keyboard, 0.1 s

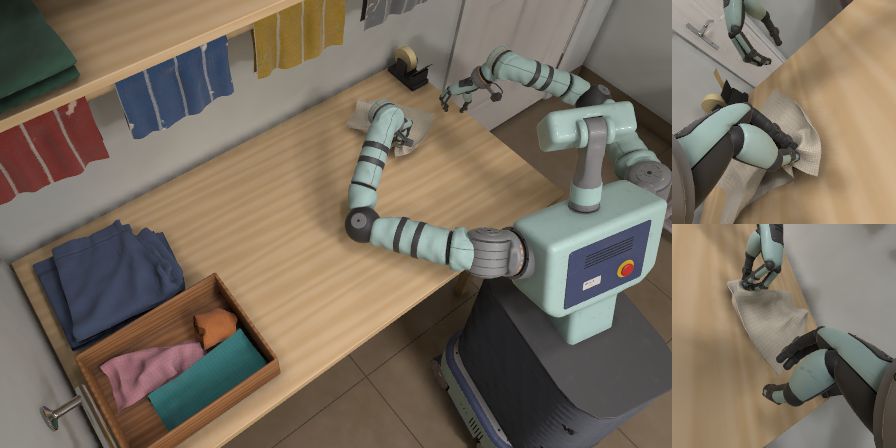R 367 1178 1212, 0 100 0, -98 0 21, 32, tips 12 17 104, 18 62 105, 3 62 105. L 207 1214 1111, 0 100 0, -54 0 -84, 0, tips 13 -31 105, 18 -40 105, 5 -42 105. Base. Camera 2052, 1 83 56, 100 -2 0

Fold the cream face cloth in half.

R> a6 f2 w4 q3 L> d4 s6
